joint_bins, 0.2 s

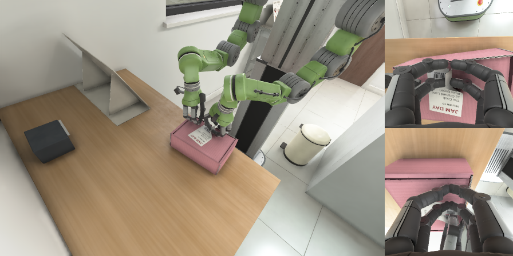R joints -5 -9 60 57 143 137 -50, 503 -97 95, -2 25 -97, -99 -14 -2, 0, tips 18 -4 144, 18 5 144, -18 5 146, -18 -4 146. L joints -22 2 45 61 137 144 55, 470 -17 84, -14 -19 -97, 6 98 -20, 3, tips 18 10 131, 18 -9 130, -18 -9 131, -18 10 131. Torso joints 737. Base. Camera 963 218 619, -57 -40 -72, -66 74 11

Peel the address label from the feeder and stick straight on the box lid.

128 128 128 128 128 128 128 0 128 128 128 128 128 128 128 128 128 128 128 128 129 128 128 128 128 128 127 0 128 126 128 128 129 128 128 129 128 128 129 128 128 128 128 128
